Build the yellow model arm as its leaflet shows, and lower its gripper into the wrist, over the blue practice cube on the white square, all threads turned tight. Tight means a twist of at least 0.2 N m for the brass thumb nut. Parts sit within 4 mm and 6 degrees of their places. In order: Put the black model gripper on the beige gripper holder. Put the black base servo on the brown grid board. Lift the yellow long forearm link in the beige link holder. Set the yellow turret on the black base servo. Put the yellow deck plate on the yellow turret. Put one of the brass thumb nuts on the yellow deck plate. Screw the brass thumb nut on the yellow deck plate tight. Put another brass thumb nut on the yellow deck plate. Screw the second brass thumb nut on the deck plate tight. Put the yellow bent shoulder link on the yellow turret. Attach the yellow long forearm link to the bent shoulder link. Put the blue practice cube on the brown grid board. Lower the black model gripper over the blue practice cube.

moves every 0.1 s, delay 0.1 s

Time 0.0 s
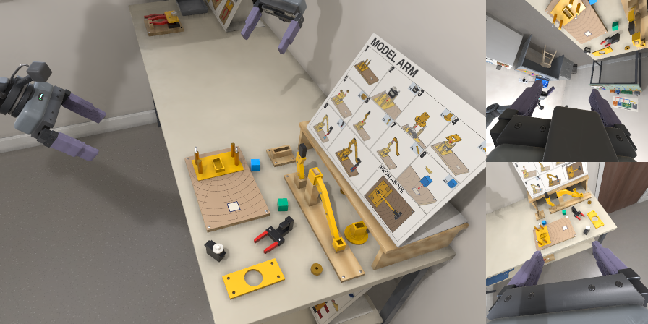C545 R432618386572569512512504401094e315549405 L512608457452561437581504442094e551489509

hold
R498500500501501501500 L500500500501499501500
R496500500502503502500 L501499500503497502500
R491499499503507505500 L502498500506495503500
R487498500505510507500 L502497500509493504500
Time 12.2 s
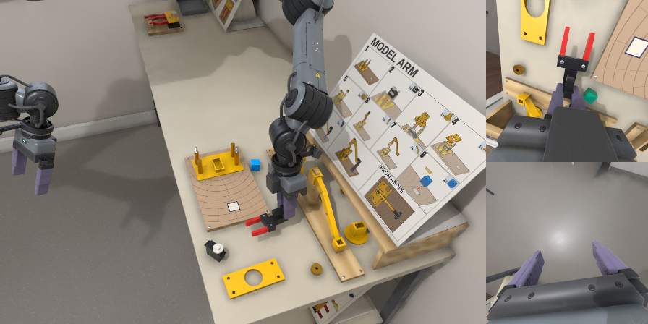C545 R368674404469587461421500562094e300606430 L527683390508597478465523591017e540588473

L497491513490513493500
L497491515491513492500
L498491517491512492500
L499491518491512492500
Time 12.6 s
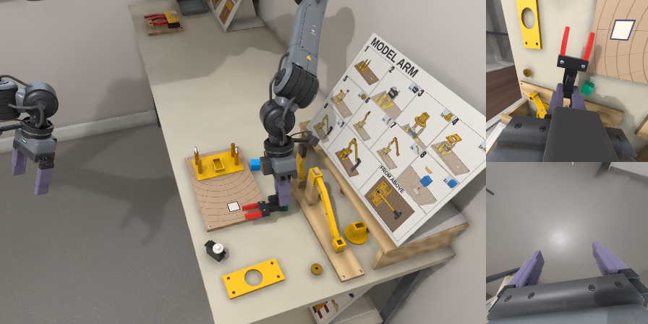C545 R368674404469587461421500562094e300606430 L526679397513592463486539591017e545581486

L499490519491513491500
L499490519491512490500
L500491520491511490500
L500491521491511490500
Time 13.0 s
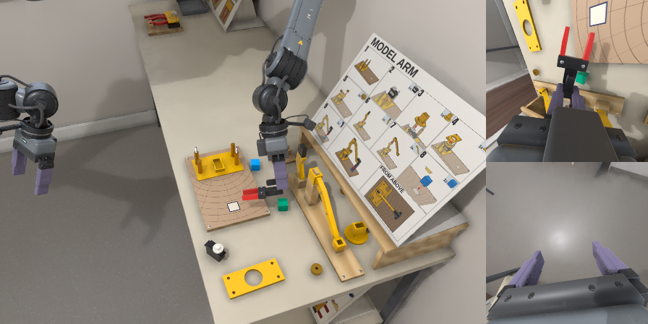C545 R368674404469587461421500562094e300606430 L526675406518584448510551586017e548573498

L500490521491511489500
L501490522492511488500
L501490522492510488500
L502491522491510487500
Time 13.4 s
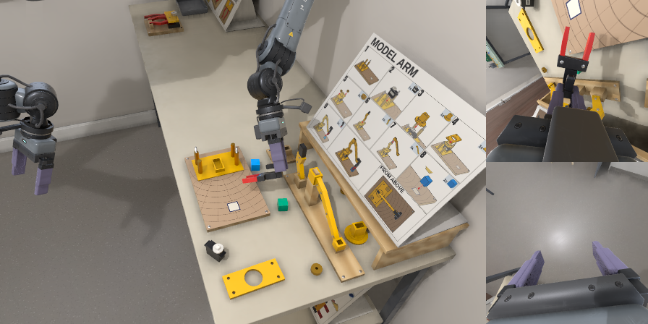C545 R368674404469587461421500562094e300606430 L526670416522573435533557575017e548568505

L502491522492509487500
L502491522492509487500
L502492522492509486500
L502492522492508485500
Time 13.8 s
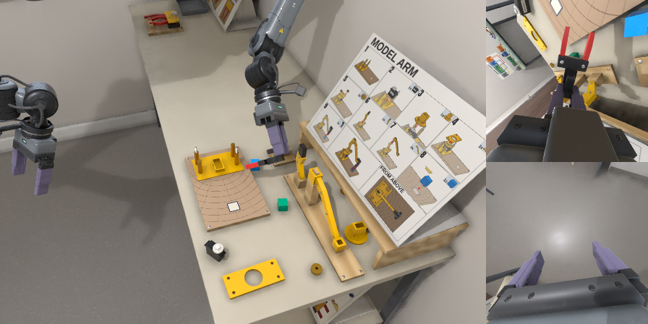C545 R368674404469587461421500562094e300606430 L527666426525560424555556562017e547567510

L502493522492507485500
L501494522492507485500
L501494521493506485500
L502494521493506485500
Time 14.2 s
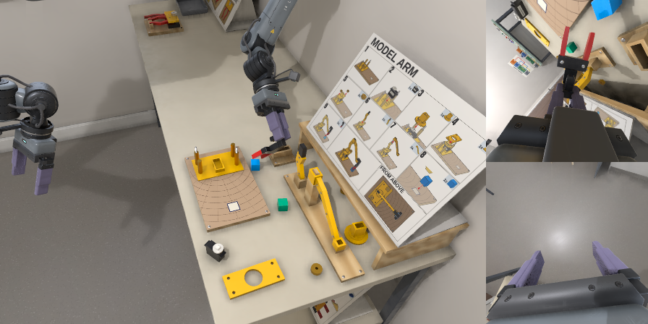C545 R368674404469587461421500562094e300606430 L528663436529545415573547550017e545571513

L502495521493506485500
L502496520493505485500
L501496519493504484500e486518513
L500497517493503484500e482518520
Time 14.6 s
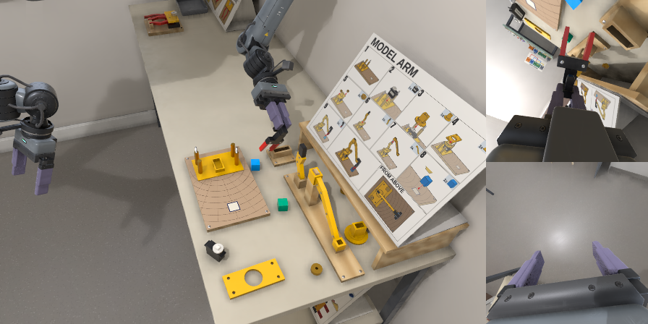C545 R368674404469587461421500562094e300606430 L528660445530528409586533539017e541577517

L501499517493503484500e478517526
L502501515493503484500e474517528
L502502513494502484500e472518525
L501503510494501485500e472519519
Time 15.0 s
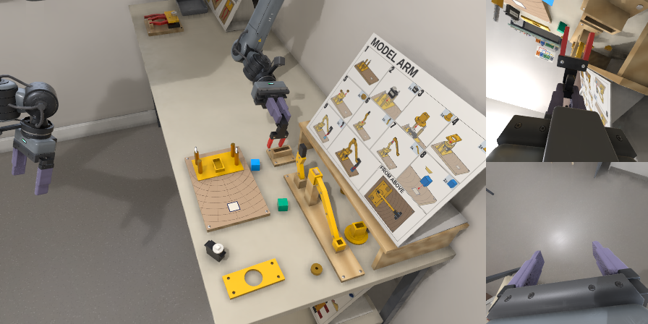C545 R368674404469587461421500562094e300606430 L529661452531511406594514532017e530585529

L501504506495500487500e474519514
L501505503496500491500e480515509
L500505502498500495500e487510505
Le494504502
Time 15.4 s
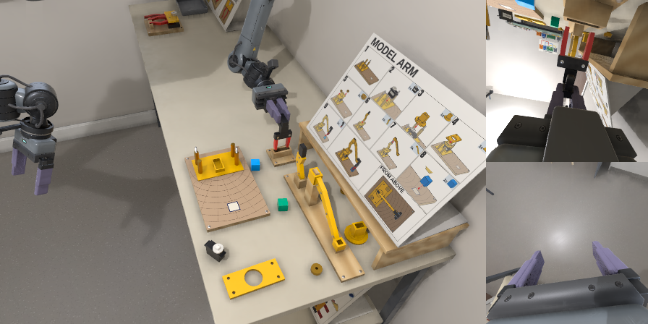C545 R368674404469587461421500562094e300606430 L529662454531500405595501531017e521592533

L500500500500500499500
hold
L500500500
hold
L501502500
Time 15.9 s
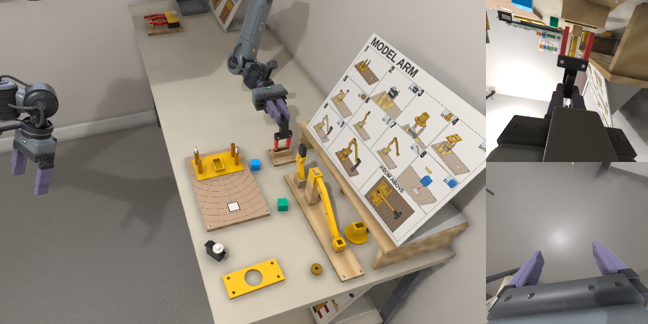C545 R368674404469587461421500562094e300606430 L529663454531500405595501531017e520592533

L502504501e494503503
L501506500e492504504
L499508500e491506503
L500510500e490508502
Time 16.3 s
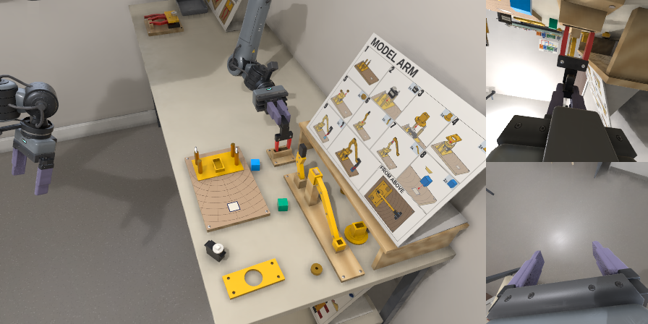C545 R368674404469587461421500562094e300606430 L530665454531500405595501531017e517594534

L500511500e489509501
L500511500e488509501
L500508500e490507501
L500505500e494504501
